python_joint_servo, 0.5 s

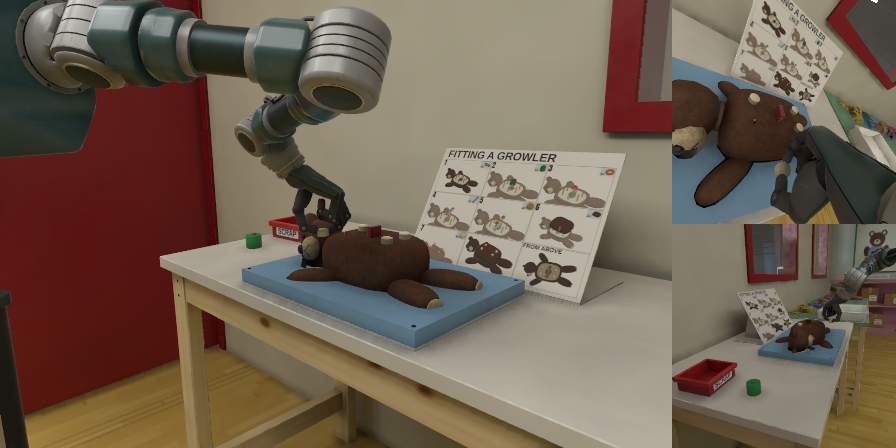R joints 63 77 -89 136 34 -93 114, 384 -310 97, -3 -2 -100, 63 -77 0, 8, tips 18 31 106, 19 63 108, 6 45 63, -10 43 55, -22 42 50. Torso joints 751. Base. Camera -402 -799 308, 84 50 -20, 50 -86 -2
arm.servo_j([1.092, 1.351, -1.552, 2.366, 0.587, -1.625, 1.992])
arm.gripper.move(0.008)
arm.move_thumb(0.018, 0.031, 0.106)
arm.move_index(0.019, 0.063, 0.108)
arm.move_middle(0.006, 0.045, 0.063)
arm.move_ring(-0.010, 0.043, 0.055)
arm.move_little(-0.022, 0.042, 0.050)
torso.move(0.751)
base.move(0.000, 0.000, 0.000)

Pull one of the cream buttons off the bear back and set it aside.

arm.servo_j([0.969, 1.301, -1.713, 2.282, 0.394, -1.511, 2.132])
arm.gripper.move(0.000)
arm.move_thumb(0.018, 0.034, 0.104)
arm.move_index(0.019, 0.057, 0.105)
arm.move_ring(-0.010, 0.043, 0.056)
arm.move_little(-0.022, 0.042, 0.051)
